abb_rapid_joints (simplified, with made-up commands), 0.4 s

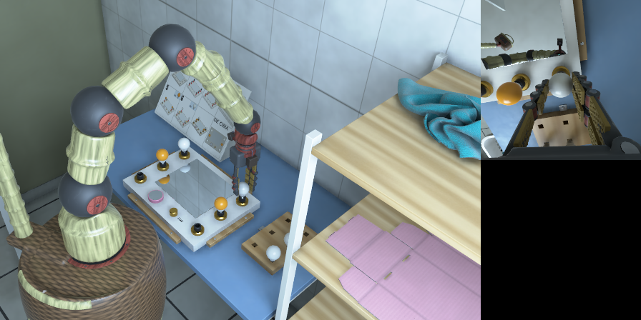R joints 27 17 39 93 0 31 95, 508 -238 107, 1 0 -100, 85 -52 1, 42. Torso joints 296. Base. Camera -645 -665 1307, 70 27 -66, 40 -92 5
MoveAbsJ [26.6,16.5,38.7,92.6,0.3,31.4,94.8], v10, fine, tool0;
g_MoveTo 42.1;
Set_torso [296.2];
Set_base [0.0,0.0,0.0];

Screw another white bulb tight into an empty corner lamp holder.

MoveAbsJ [26.5,16.8,38.6,92.4,-0.1,31.6,150.6], v10, fine, tool0;
g_MoveTo 39.1;
Set_base [0.2,0.0,0.0];
